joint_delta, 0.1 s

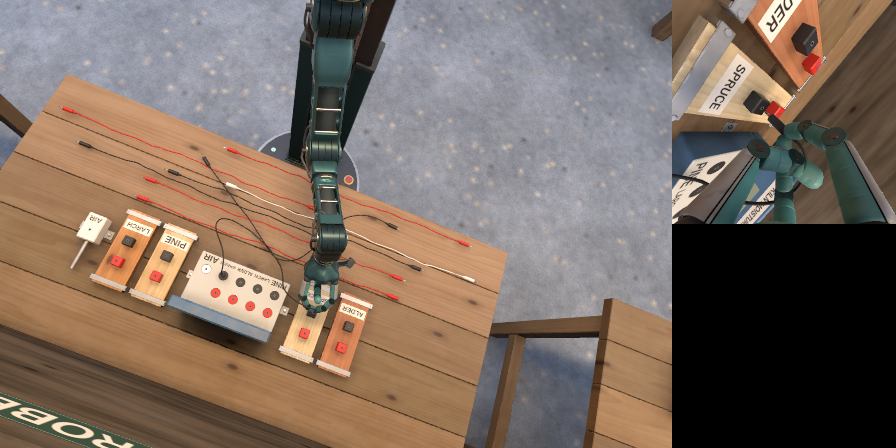R joints -23 25 89 -2 -101 7, 610 203 101, 77 20 -61, 59 16 79, 16, tips 0 30 106, 8 5 149, -8 5 149. Torso joints 726. Base. Camera 728 119 1194, -31 5 -95, -34 93 16

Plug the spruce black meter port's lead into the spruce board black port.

R504505491507499499485t500500500i489494492m511495494
